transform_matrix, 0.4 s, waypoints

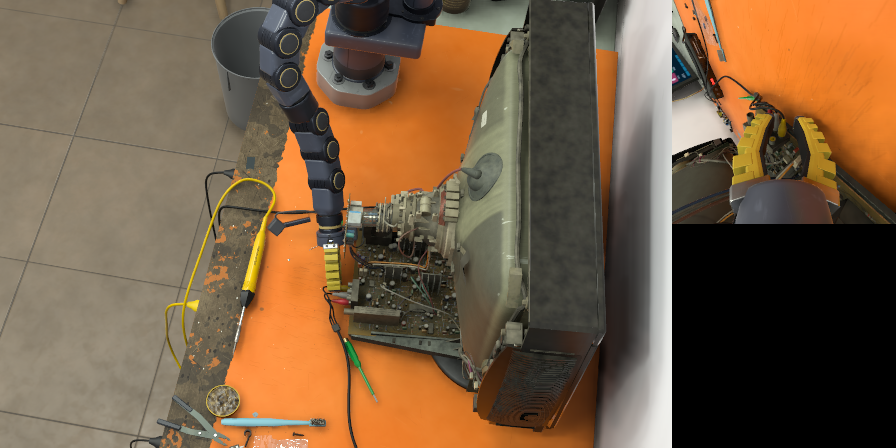R 478 38 41, 69 22 -69, -69 -6 -72, 24. Camera 1390 167 1752, -51 -7 -86, -18 98 2
matrix: 0.194 -0.694 0.693 0.478 -0.975 -0.055 0.217 0.038 -0.112 -0.717 -0.688 0.041; gripper: 0.024

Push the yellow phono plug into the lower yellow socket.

matrix: 0.276 -0.754 0.596 0.470 -0.933 -0.060 0.356 -0.028 -0.233 -0.654 -0.720 0.067; gripper: 0.022
